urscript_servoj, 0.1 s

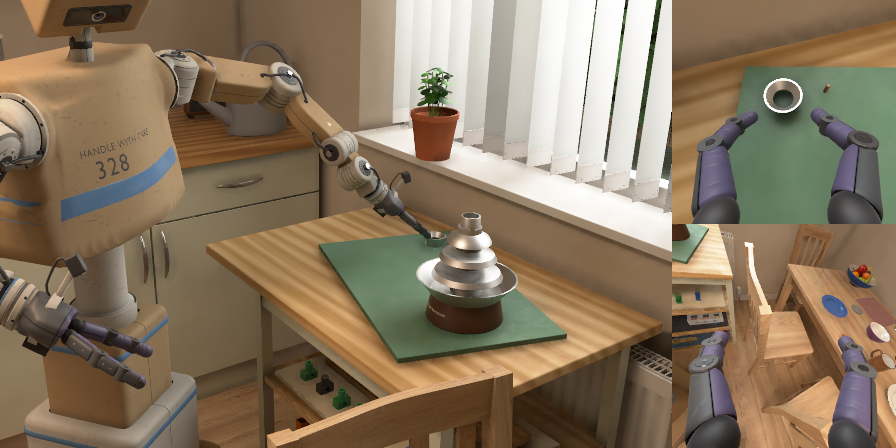R joints -30 45 57 134 -68 -6 146, 358 -422 262, 82 28 -50, 46 -84 28, 126, tips 0 -74 146, 0 74 147. L joints 70 66 -113 74 -12 -31 -141, 481 646 64, 59 45 -67, 61 -79 1, 62, tips 0 40 146, 0 -39 147. Torso joints 561. Base. Camera 857 -1149 776, -29 89 -36, 95 32 1
servoj([-0.5151, 0.7910, 0.9875, 2.3364, -1.1798, -0.1074, 2.5506]) # right
rq_move(0) # right
set_thumb([0.000, -0.074, 0.146]) # right
set_index([0.000, 0.074, 0.147]) # right
servoj([1.2235, 1.1530, -1.9800, 1.2859, -0.2076, -0.5429, -2.4543]) # left
rq_move(129) # left
set_thumb([0.000, 0.040, 0.146]) # left
set_index([0.000, -0.039, 0.147]) # left
set_torso([0.561])
set_base([0.000, 0.000, 0.0000])

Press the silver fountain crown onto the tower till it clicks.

rq_move(128) # left
set_thumb([0.000, 0.039, 0.147]) # left
set_base([0.000, 0.000, -0.0004])
